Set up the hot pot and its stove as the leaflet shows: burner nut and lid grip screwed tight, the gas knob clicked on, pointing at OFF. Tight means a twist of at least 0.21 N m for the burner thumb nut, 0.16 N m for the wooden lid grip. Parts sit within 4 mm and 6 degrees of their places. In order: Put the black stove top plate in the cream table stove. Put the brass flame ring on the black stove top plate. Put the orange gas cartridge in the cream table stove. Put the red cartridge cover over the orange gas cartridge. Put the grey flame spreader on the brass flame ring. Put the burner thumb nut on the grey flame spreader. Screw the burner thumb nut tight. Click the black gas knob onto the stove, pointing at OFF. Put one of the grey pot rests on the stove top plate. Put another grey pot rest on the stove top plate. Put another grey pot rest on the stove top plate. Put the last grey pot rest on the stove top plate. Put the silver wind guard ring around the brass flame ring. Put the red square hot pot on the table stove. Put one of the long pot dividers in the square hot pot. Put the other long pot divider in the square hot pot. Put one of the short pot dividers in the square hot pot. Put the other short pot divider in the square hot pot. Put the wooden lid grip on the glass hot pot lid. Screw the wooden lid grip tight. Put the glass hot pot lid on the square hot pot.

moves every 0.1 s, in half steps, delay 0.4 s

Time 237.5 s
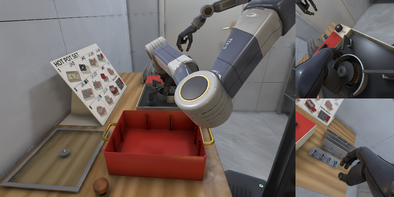C526 R552551525500600500402500521017t515531625i524563626m506563625r490541566l478539560e653478517 L519579426498600501462500408096t515527615i521384618m504385620r487384617l472388597e524540328

R492500494 L501488498t502499501
R475506484500504500500 L501466498
R453512472500510500500 L501440498500498500500
R432518461502514501500 L501418498501496498500t498499500e469466504
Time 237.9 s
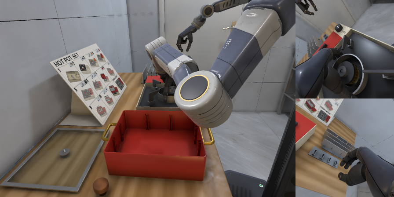C526 R552551525500600500402500521017t515531625i524563626m506563625r490541566l478539560e653478517 L519579426498600501462500408096t516523617i521385619m504384620r487384616l472387596e524540328

R416520455502516501500 L506424505501488498500e471468506
R410522450500518500500 L516454515500476500500
R408524449500518500500 L522482521500466500500
R408524449502518501500 L522498524500464500500
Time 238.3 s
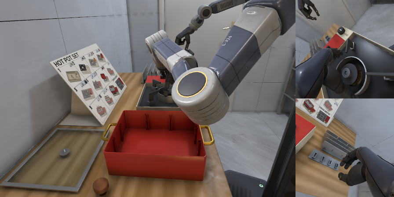C526 R542554519500600500404500527017t515531625i524563626m506563625r490541566l478539560e641477522 L519566426499600501463500407096t517522618i521385619m504384620r487384616l472387596e520535329

R411524448502518501500e380534493 L522504524500464500500
R411524448500518500500e383530482 L522504521501464498500
R408524449500518500500e386534472 L522504521501464498500
R408522449502518501500e386530462 L522506521500464500500
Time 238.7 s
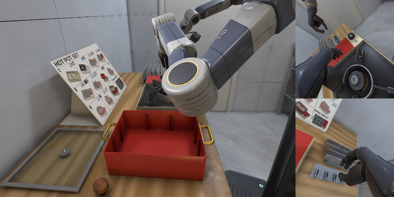C526 R524559510500600500408500538017t515531625i524563626m506563625r490541566l478539560e616485525 L522560430499600501482500402096t515521618i521385619m504384620r488384616l472387596e518535332

R416522452502518501500e398526453 L522506524500464500500
R428518459502516501500 L523504522500464500500
R447512468499510502500 L523502522500464500500
R467508480499506502500 L522502524500464500500
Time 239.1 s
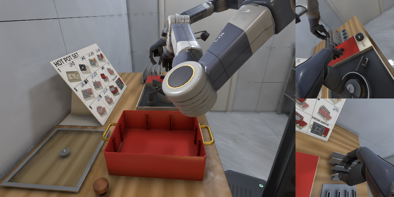C526 R503565499500600500414500551017t515531625i524563626m506563625r490541566l478539560e591492519 L526562435499600500510500401096t515521618i521385619m504384620r488384616l472387596e519538337

R484504491502504501500 L522506524500464500500
L523506522500464500500
L523504522500464500500
L522504524500464500500
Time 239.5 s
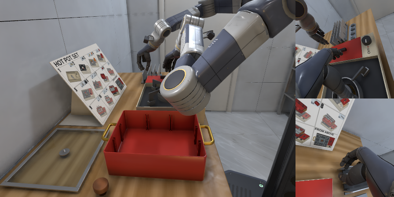C526 R488569491500600500419500559017t515531625i524563626m506563625r490541566l478539560e577496511 L531563440500600500537500407096t515521618i521385619m504384620r488384616l472387596e519542349

L520506523500466500500
L520504520502470501500
L516502515502476501500e510494537
L511502508500484500500
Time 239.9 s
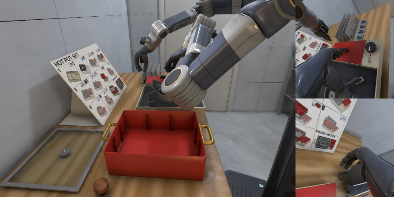C526 R487569490500600501420500560017t515531625i524563626m506563625r490541566l478539560e576496510 L535564446500600500562500421096t515521618i521385619m504384620r488384616l472387596e521545362

L506502505500492500500
L503500502500494500500
L504498501500496500500
L503500500500498500500
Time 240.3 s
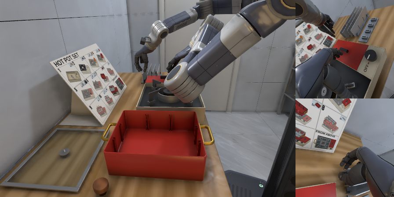C526 R487569490500600500420500560017t515531625i524563626m506563625r490541566l478539560e576496510 L539565450500600500577501436096t515521618i521385619m504384620r488384616l472387596e523545371

hold
hold
L501498498
Li501501500
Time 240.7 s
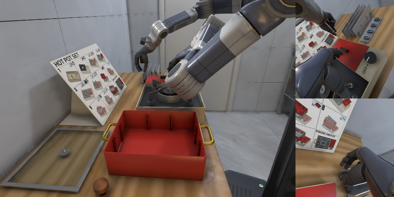C526 R487569490500600500420500560017t515531625i524563626m506563625r490541566l478539560e576496510 L539565451500600500580500440096t515521618i521385619m504384620r488384616l472387596e524545373

Lt500499502i501503502m501502501r500508502l500501501
Lt500495504i502506504m501504503r500541501l501521510
Lt500492504i502509505m502507504r501567479l505556504
Lt500492504i502507504m502507504r502564453l507571477
Lr502536451l506551455
Lm501503501r502510469l503520460
Ll500501482
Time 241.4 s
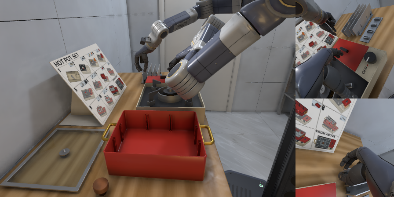C526 R487569490500600500420500560017t515531625i524563626m506563625r490541566l478539560e576496510 L539565451500600500580500440096t515517621i523390622m505388623r487424617l473410606e524545373

Ll500500495
Lr500500498
R501490498e498494499 L501490498l501500498e500492500
R501474498e498478499 L501476498e500478500
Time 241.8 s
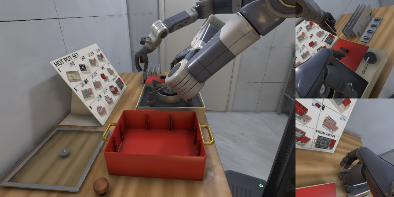C526 R487569490500600500420500560017t515531625i524563626m506563625r490541566l478539560e576496510 L539565451500600500580500440096t515512623i524394624m507393625r490460568l478461562e524545373

R502460497e498464499 L502462497e499464502
R502450497e500460500 L502452497e498458503
R501452498e500460500 L501452498e498458503
R501458498e498462499 L501458498e499460502
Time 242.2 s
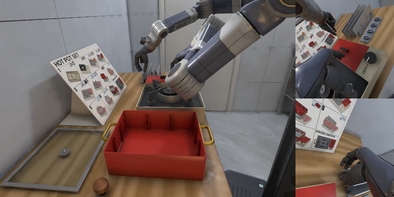C526 R487568490500600500420500560017t515531625i524563626m506563625r490541566l478539560e576494510 L539564451500600500580500440096t515512623i524394624m507394625r490460566l479461560e524543373

R501464498e498464499 L501462498e500462500
R501462498e498464499 L501462498e500462500
R501462498e498466499 L501464498e501462498
R501460498e498464499 L501460498e501460498
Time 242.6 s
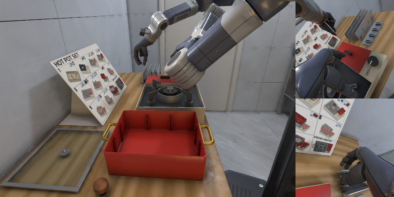C526 R487556490500600500420500560017t515531625i524563626m506563625r490541566l478539560e576484510 L539552451500600500580500440096t515512623i524394624m507394625r490460566l479461560e523533374

R503460500e498462499 L501460498e501460498
R502468497e497466498 L501470498e502464494
R502484497e497480498 L501486498e502476494
hold
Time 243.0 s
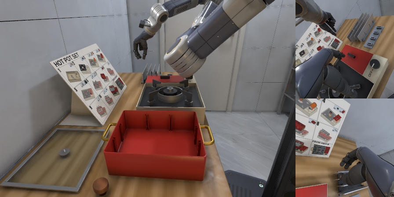C526 R487548490500600500420500560017t515531625i524563626m506563625r490541566l478539560e576476510 L539544451500600500580500440096t515512623i524394624m507394625r490460566l479461560e523525374

hold
hold
hold
hold
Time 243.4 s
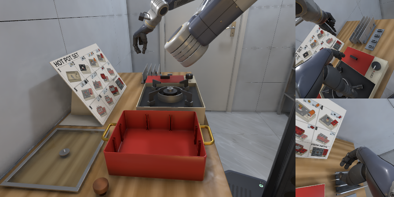C526 R487544490500600500420500560017t515531625i524563626m506563625r490541566l478539560e576471510 L539540451500600500580500440096t515512623i524394624m507394625r490460566l479461560e524519373

hold
L502498497 B499501502
B497507511
B492517525
B487526539
